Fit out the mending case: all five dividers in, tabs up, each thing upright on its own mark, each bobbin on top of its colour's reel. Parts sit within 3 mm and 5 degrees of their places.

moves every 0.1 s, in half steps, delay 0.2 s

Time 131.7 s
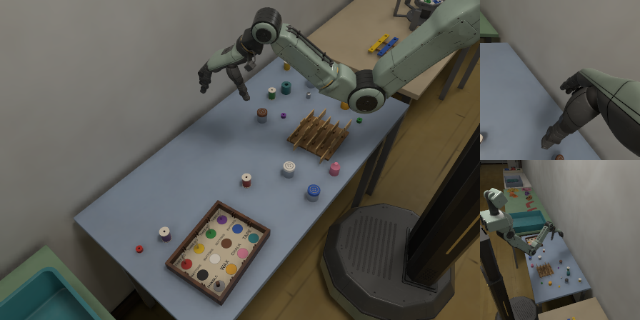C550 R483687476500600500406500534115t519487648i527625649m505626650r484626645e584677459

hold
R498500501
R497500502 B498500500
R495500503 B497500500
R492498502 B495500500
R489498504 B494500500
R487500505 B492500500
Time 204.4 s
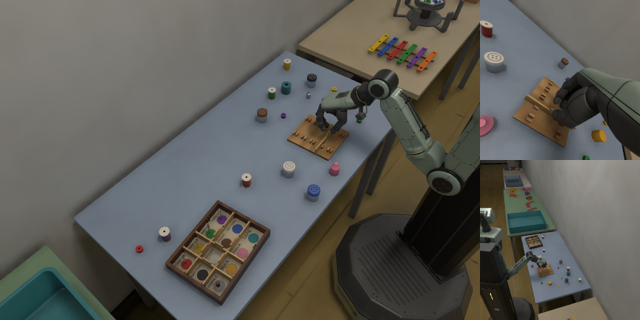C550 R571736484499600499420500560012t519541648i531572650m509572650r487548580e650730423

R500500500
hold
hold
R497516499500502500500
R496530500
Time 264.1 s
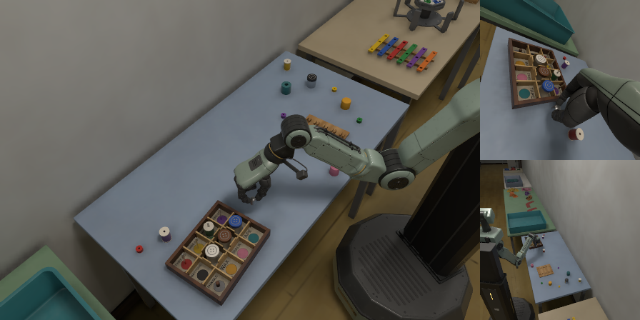C550 R499733401501600501403501477004t520540649i521572650m508553576r486551568e602717418

R458490404
R458490404
R458490404t502510497m500501500r500501500
R457492405
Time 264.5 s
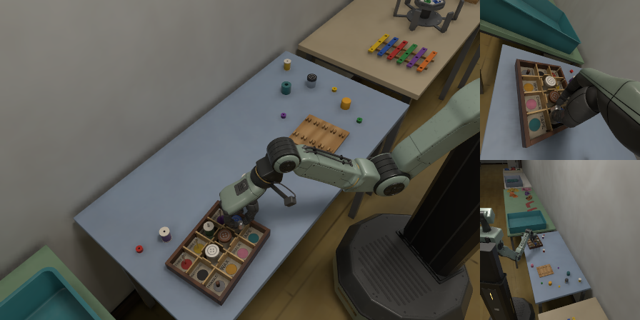C550 R491731383501600501403501477004t520540649i521572650m508553576r486551568e593710408

R457494405499498503500
R461502412
R466516423
R474530446
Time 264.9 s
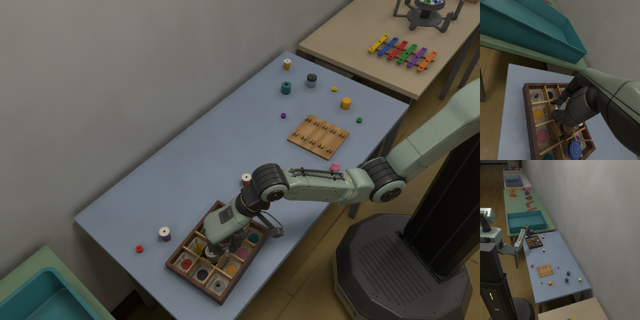C550 R481730361501600501403501476004t520541648i521572650m508554576r486552568e585701398

R487536473
R495528491
R498514501
hold
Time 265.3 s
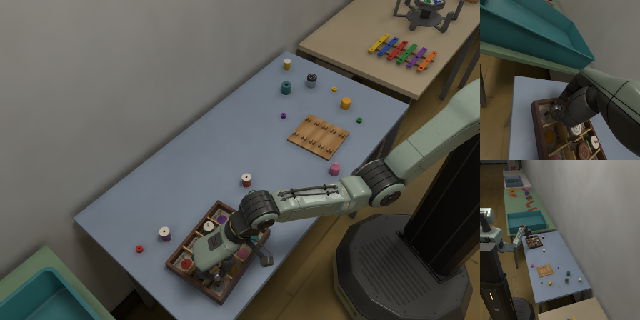C550 R477736351501600501403501476004t520541648i521572650m508554576r486552568e583698394

R501500502500500500500
R500500500
hold
hold
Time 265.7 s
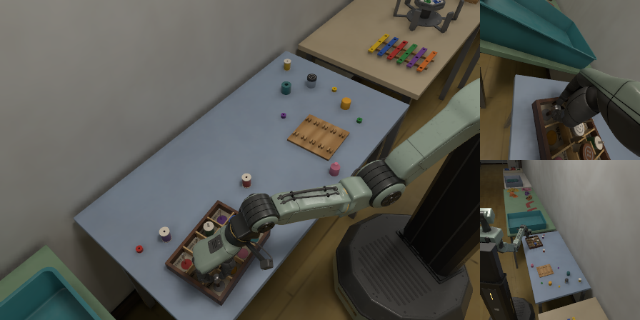C550 R477737351500600500403500476004t520541648i521572650m508554576r486552568e583698394

R499514503
R499530503503500501500
R501538502
R502534499
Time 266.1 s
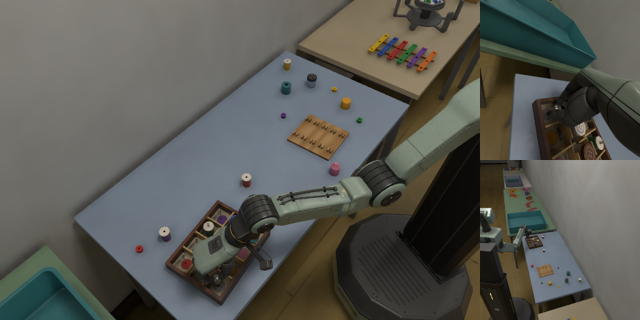C550 R477740352500600501403500476004t520541648i521572650m508554576r486552568e583698394

R500524500
R500512500
R501506502
R500504500
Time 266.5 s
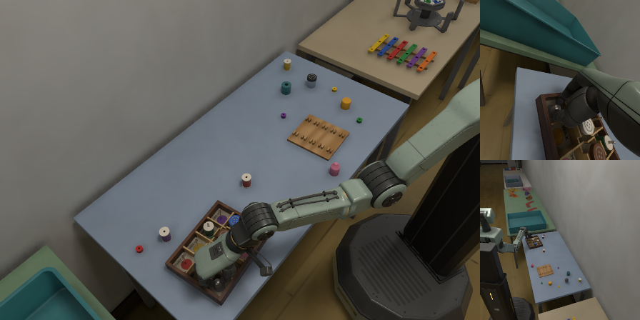C550 R477746351500600502403500476004t520541648i521572650m508554576r486552568e584699394

hold
R500500500
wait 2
Rt501505499i501495499
R500500500500498500500t500499500i500499500
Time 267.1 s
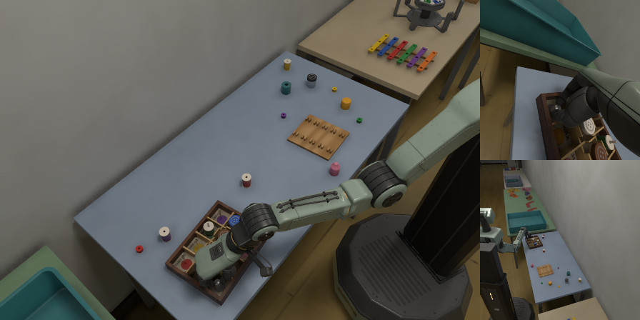C550 R477746351500600502403500476004t520541648i521572650m508554576r486552568e584699394

Ri500501500
R500500500500500500500t500499500
Ri500501500
R500498500t500499500i500501500
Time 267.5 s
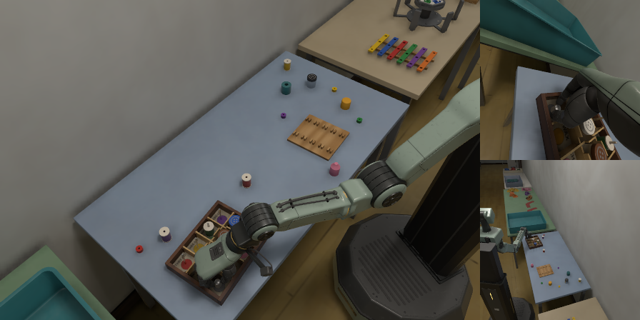C550 R477746352500600502403500475006t520539649i521574650m508554576r486552568e584699394

R500490500t500495500i499505500m500500501r500500501
R500478500t500490500i499509500m500501504r500498505
R500466504t500488500i499511500m500498508r501497508
R504458516t499487500i499512500m500496507r501497508
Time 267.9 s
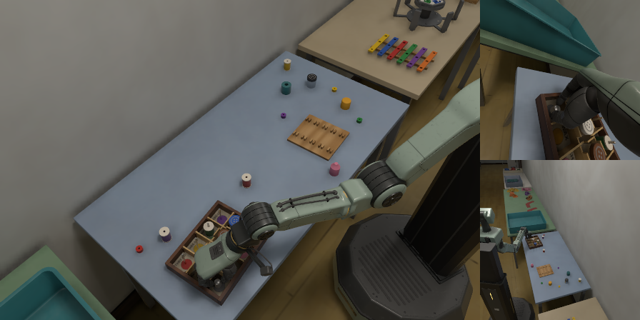C550 R477744352500600502403500475013t520535649i520579650m508554577r486551569e584699394

R513454541t499488500i499511500m500499507r500499506
R522458568t500491500i500508500m499500506r500500504
R529474589499502498500
R532490599i500502500r500500502
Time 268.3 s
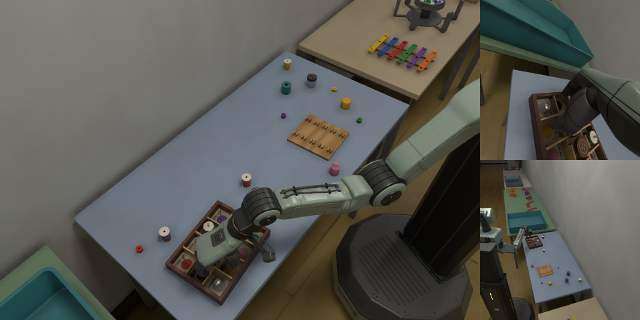C550 R479734360499600502403500475034t519520649i519593650m508552587r486548578e586702398

R532500603t500499500
R532504603
R531506602m500500501
R532506603502502499500
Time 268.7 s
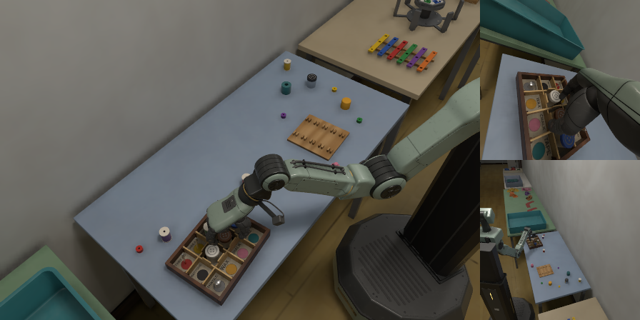C550 R486733382499600501403500476037t520518649i520594650m507552589r487548580e592710409

R532504603
R534504602
R532504603499502498500
R531506602
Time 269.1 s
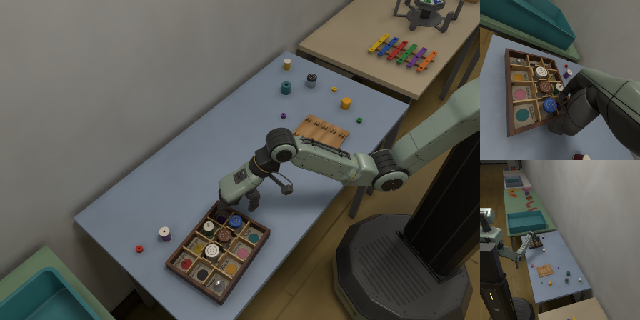C550 R493734405499600501403499477037t520517649i520594650m507552590r487548580e599715419

R531504602
R533504601
R533504601502502499500
R533504601
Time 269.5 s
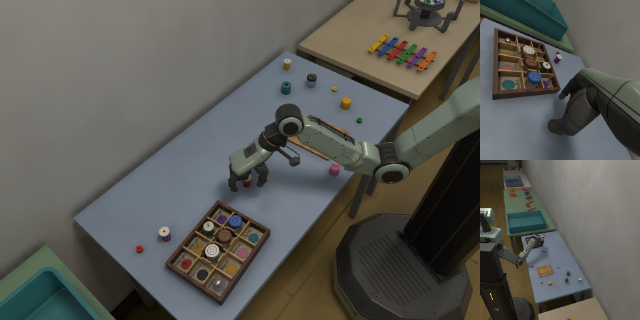C550 R500735427499600500403499477037t520517649i520595650m507552590r487548580e604718428

R530504600
R530502600
R531504602
R531504602499502498500
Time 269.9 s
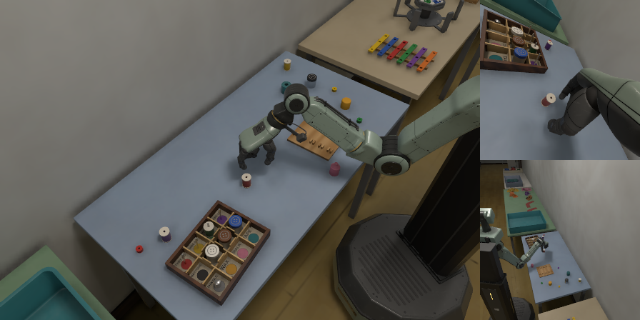C550 R507736450499600501402500478037t520517649i520595650m507552590r487548580e608719436

R533502601
R533502601502502499500
R530504600
R530504600
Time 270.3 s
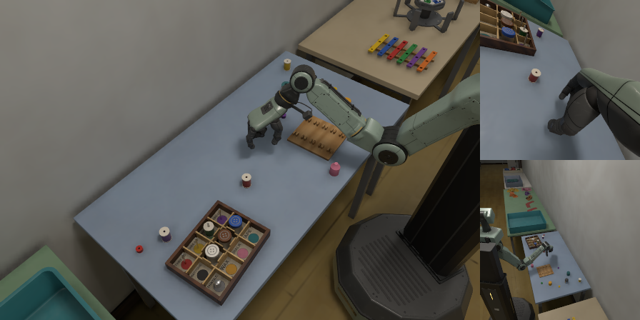C550 R514736472500600500402500479037t520517649i520595650m507552590r487548580e610718446

R533502601500502500500
R533502601
R533504601
R531502602
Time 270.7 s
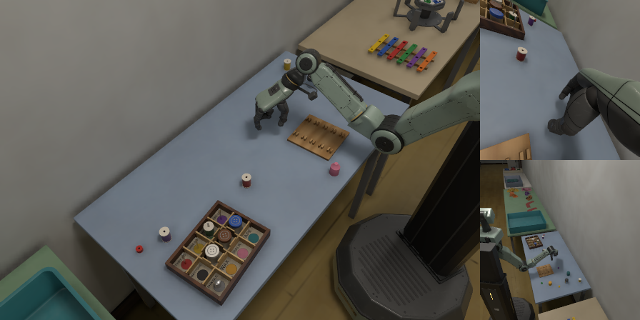C550 R521737494500600500402500480037t520517649i520595650m507552590r487548580e611715456

R531504602502502499500
R533504601
R532502599
R533502601500502500500
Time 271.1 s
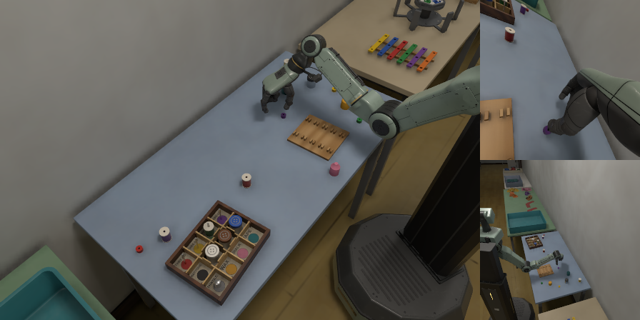C550 R528738517500600500402500481037t520517649i520595650m507552590r487548580e611709468

R533502601
R530502600
R528502592
R527502581
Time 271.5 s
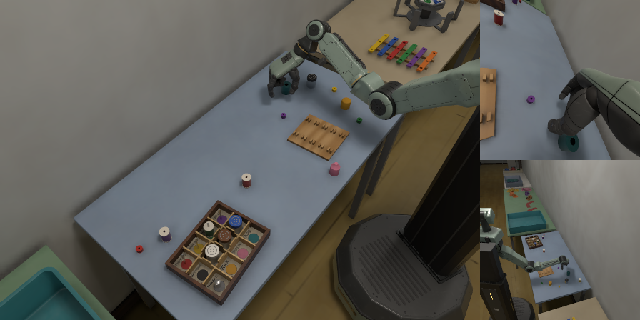C550 R535739539500600499402500481037t520517649i520595650m507552590r487548580e611700481

R521500564
R514500545503502501500
R507500521
hold
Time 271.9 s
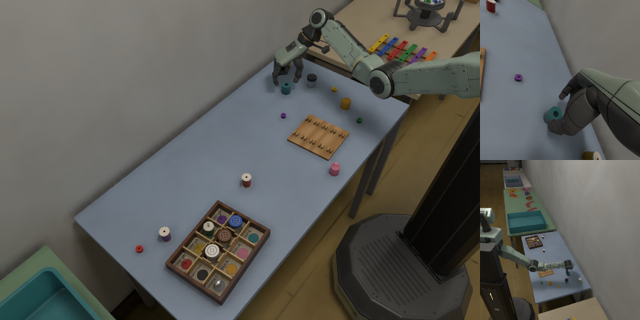C550 R540739555500600500402500482037t520517649i520595650m507552590r487548580e612691491

hold
hold
hold
hold
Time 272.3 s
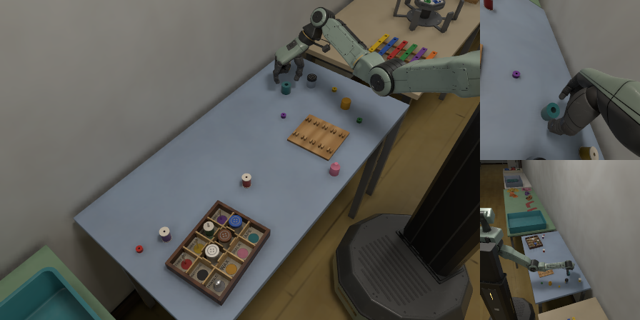C550 R540739555500600500402500482037t520517649i520595650m507552590r487548580e612691491

hold
R499500498
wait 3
R500512500t500504500i500496500
R500524500t500505500i500495500
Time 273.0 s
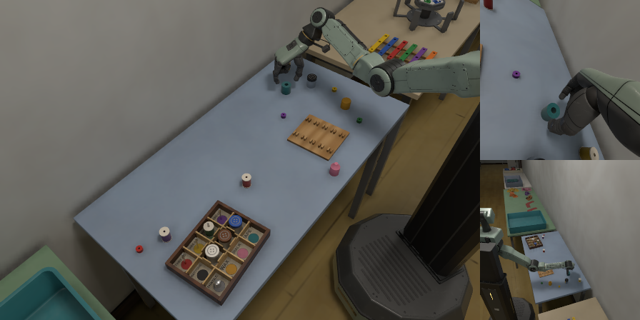C550 R540739555500600500402500482037t520517649i520595650m507552590r487548580e612691491

R501524497t500505500i500495500
R500516500t500504500i500494500
R500508500500500500500t500504500i500495500
Ri500494500
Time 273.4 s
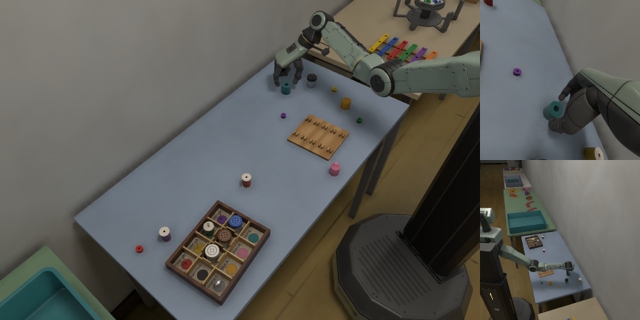C550 R540744554500600500402500482030t520522649i520590650m508552590r487548580e612691491

Rt500504500i500494500
Rt500504500i500494500
Rt500504500i501494500
Rt500504500i501494500
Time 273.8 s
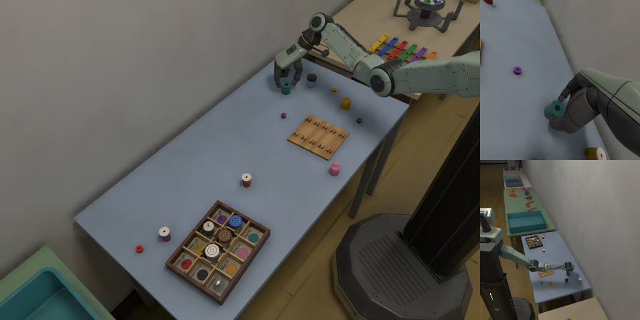C550 R540744555500600500402500482023t520526649i520583650m508552590r487548580e612691491

R501498497t500502499i500496499
R497486486t500506499i500493498m500500497r500500497
R492472470t501510498i501490497m500500496r500500496
R485470444t501511498
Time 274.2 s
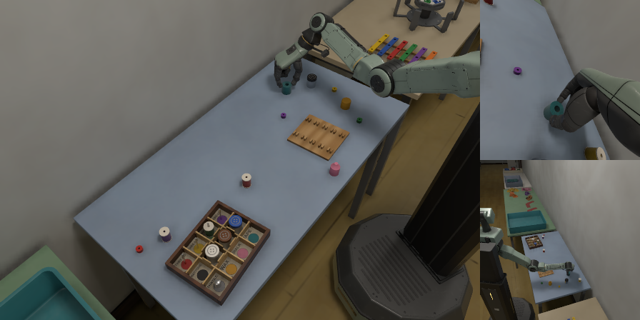C550 R540744554500600500402500482020t519527649i520580650m508552590r487548580e612692490

R481478417t501512498i501491498m500500496r500500496
R477488401m500500496
R474494395i501491498r500500497
R473496394m500500496r500501497
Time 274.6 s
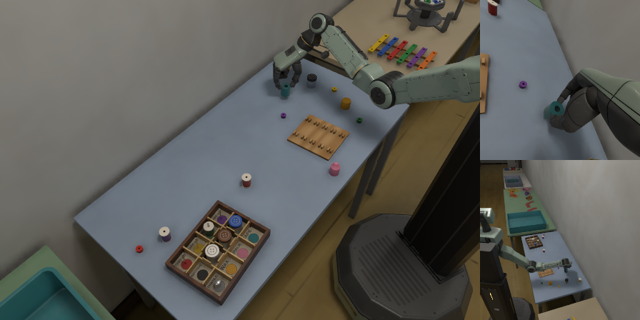C550 R536738540500600501402500482018t519528648i520579650m508552585r487548575e612703479

R476496394
R476496394t502510498m500500496r500501497
R476496394
R474496395m500501497r500501497
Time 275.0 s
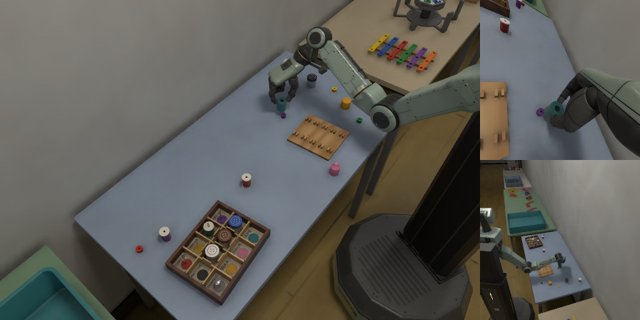C550 R530737514500600501402500482018t519529649i520579650m508552580r487549571e613712465

R475496397
R474496395
R474496395m500501499r500502499
R474496395
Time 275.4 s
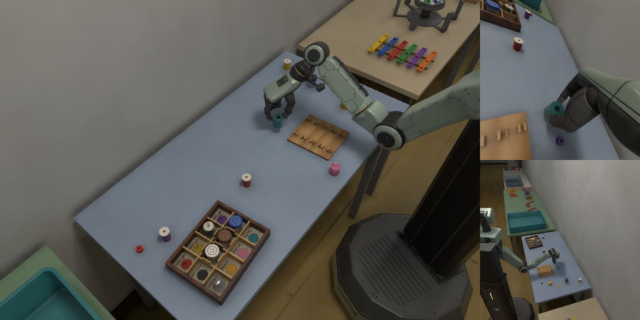C550 R525736493500600501402500482019t520529649i520579650m508553577r486550568e613717453

R476496394
R477496396
R475496397
R474494395
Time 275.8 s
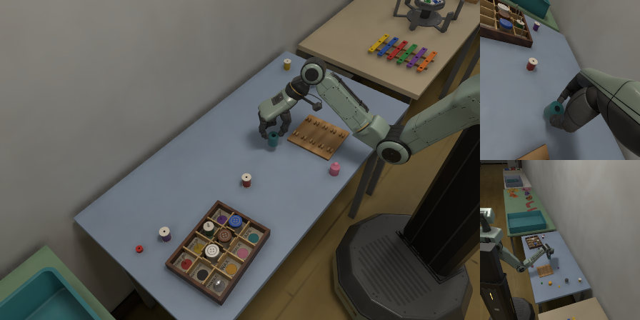C550 R520735470500600501402500482019t520529649i520579650m508554576r486552567e614721442

R474496395
R475496397
R477496396
R476494394
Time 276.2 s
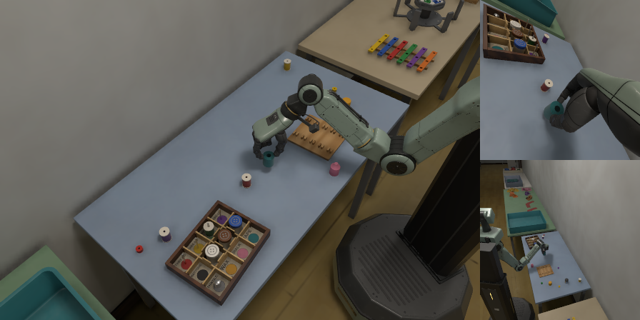C550 R514734447500600501402500482019t520529649i520579650m508554576r486552567e613722433

R474494395
R474496395
R475496397
R475496397
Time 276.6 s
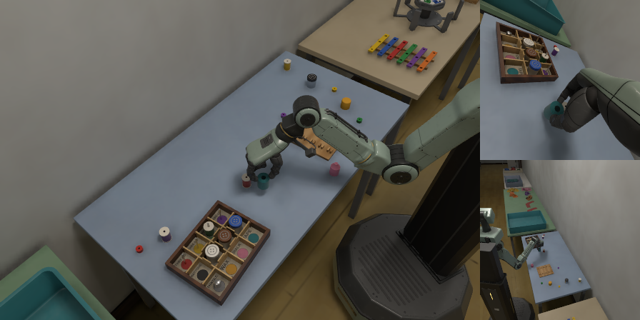C550 R509733424500600501402500482019t520529649i520579650m508554576r486552567e610721425

R477494396
R477494401
R478496411
R484498434
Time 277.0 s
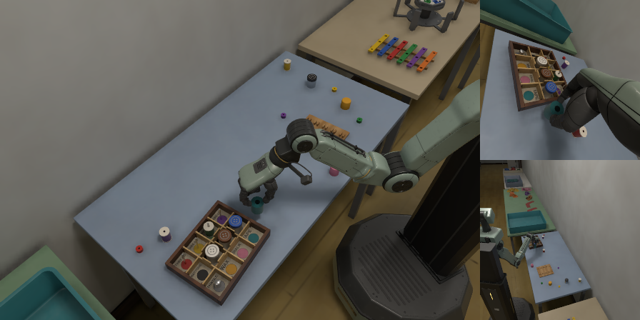C550 R504732401500600501402500482019t520529649i520579650m508554576r486552567e605719416

R489498456
R496498477
hold
hold
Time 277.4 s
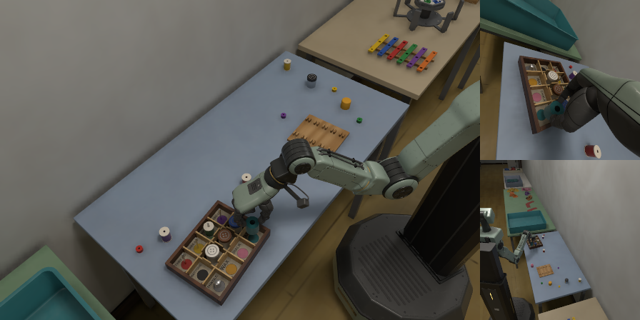C550 R501732387500600500402500482019t520529649i520579650m508554576r486552567e603717411

hold
hold
hold
R501500502
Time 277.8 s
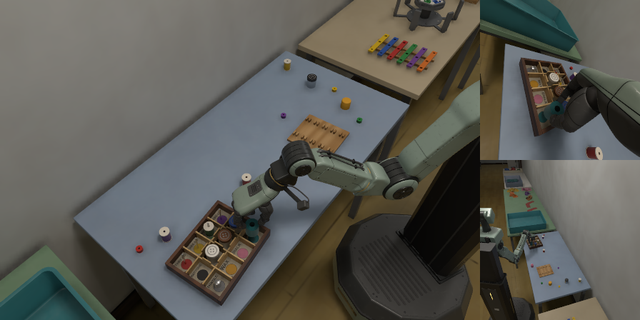C550 R501732387500600500402500482019t520529649i520579650m508554576r486552567e603717412

hold
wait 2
R501516502
R501532502
R501540502
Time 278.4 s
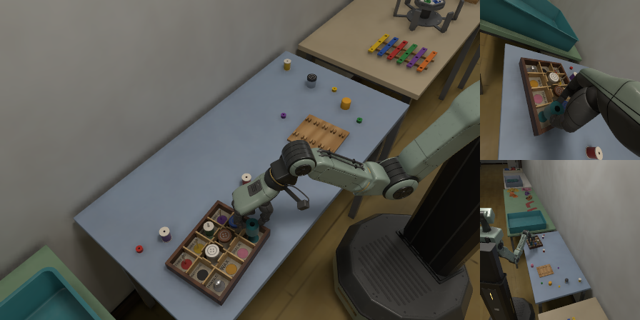C550 R501732387500600500402500482019t520529649i520579650m508554576r486552567e603717412

R500540500
R500528500500500500500
R500514500
R500506500
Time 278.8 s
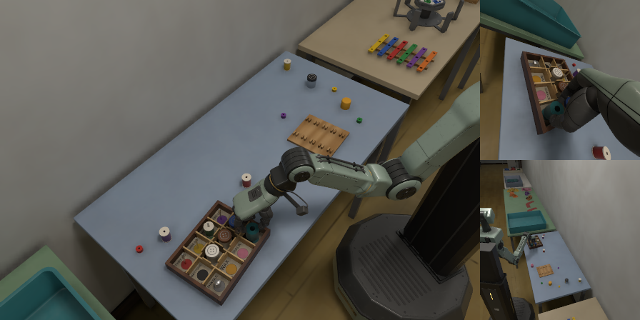C550 R501741388500600500402500482019t520529649i520579650m508554576r486552567e606719412

R500506500
hold
hold
hold
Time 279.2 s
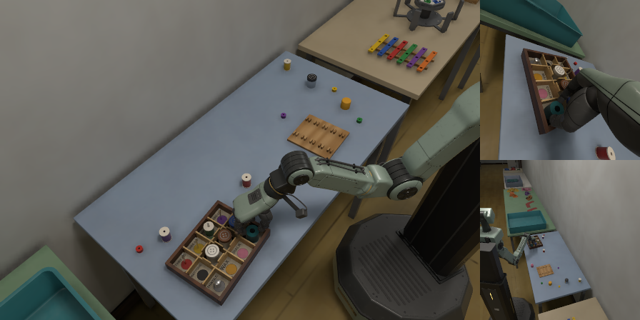C550 R501742388500600500402500482019t520529649i520579650m508554576r486552567e607719413

Rt501505499i501495499
Rt500501500i500499500
Rt500499500i500501500
hold
Rt500499500i500501500
R500498500t500499500
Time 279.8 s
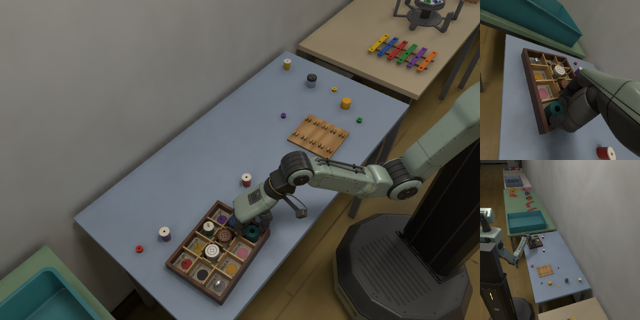C550 R501742388500600500402500482022t520527649i520581650m508554576r486552567e607719413

R500490500t500495500i499505500m500500501r500500501
R501478502t500492500i499511500m500499506r500498505
R503466505t500490500i499512500m500498509r500499506
R505462513t500494500m500498509r500499506
R516472541t500498500m500500507r500499506
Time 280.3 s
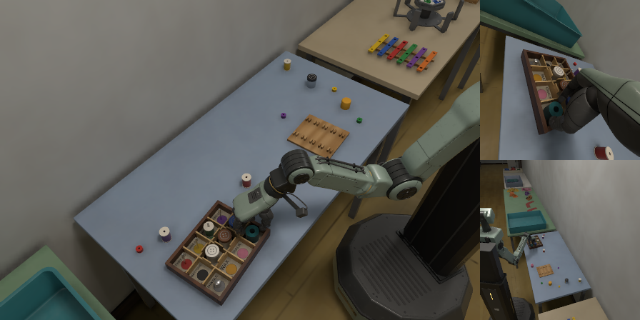C550 R501738388500600500402500482034t519520649i519591650m508553581r487551571e606719413

R526488572500502500500m500501505r500498505
R535498593r500498505
R538502598501504497500
R536502599
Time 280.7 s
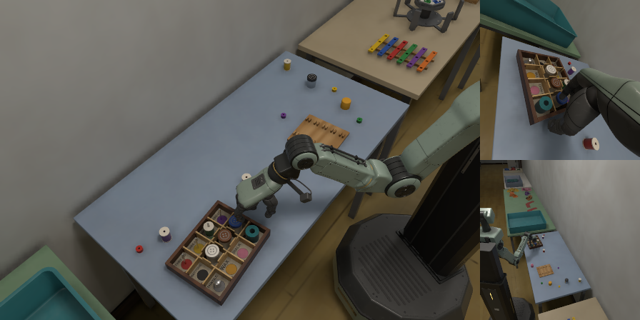C550 R505734399500600500401500483037t519517649i519595650m508553589r487549578e609721418

R535502597
R537502596500502500500
R538502598500504500500
R538502598
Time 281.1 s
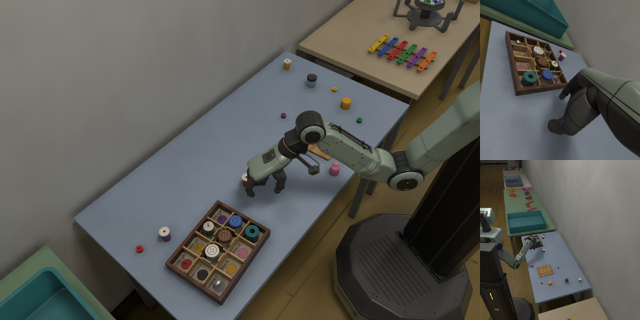C550 R514735424500600500401500485037t519517649i519595650m508553589r487548580e615723425

R535502597502502499500
R535502597502504499500
R538502598
R538502598
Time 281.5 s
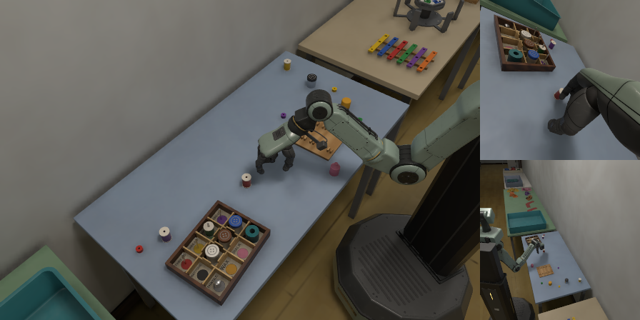C550 R522735445500600500401500487037t519517649i519595650m508553589r487548580e620725432

R535502597499502498500
R535502597499504498500
R537502596502504499500
R537502596
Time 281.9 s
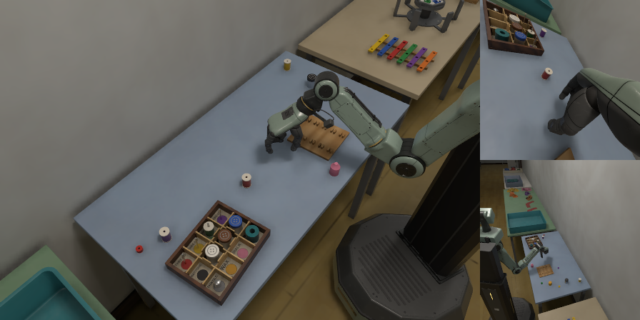C550 R530735467500600499401500489037t519517649i519595650m508553589r487548580e622724439

R537502596502502499500
R536500599502504499500
R536502599
R537502596500504500500
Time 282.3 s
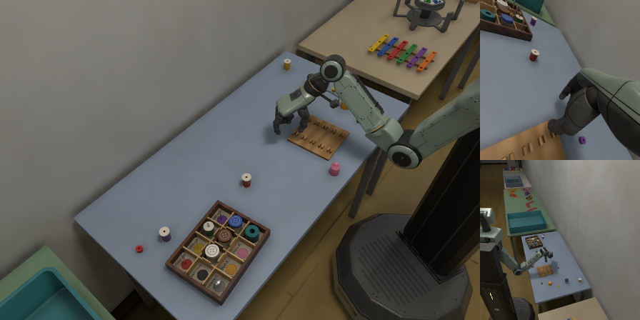C550 R538736486500600500400500490037t519517649i519595650m508553589r487548580e623723448

R537502596
R538500598502502499500
R538502598502502499500
R537502596502504499500
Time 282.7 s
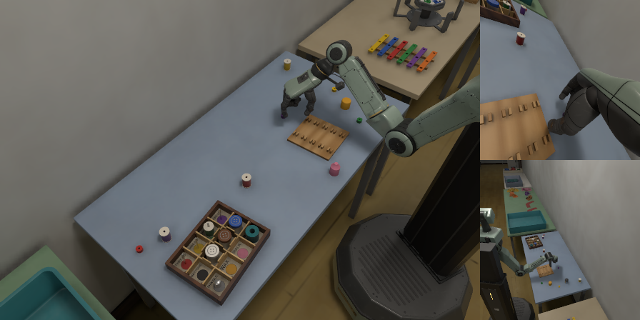C550 R547736511500600500400500493037t519517649i519595650m508553589r487548580e624719458

R535500597
R535500597
R537500596500504500500
R538502598
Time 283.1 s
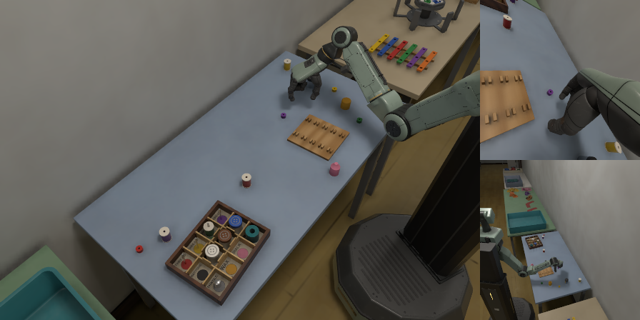C550 R555737532500600500400500494037t519517649i519595650m508553589r487548580e624713471

R537502596
R533500589503502501500
R530500579503504501500
R524500560
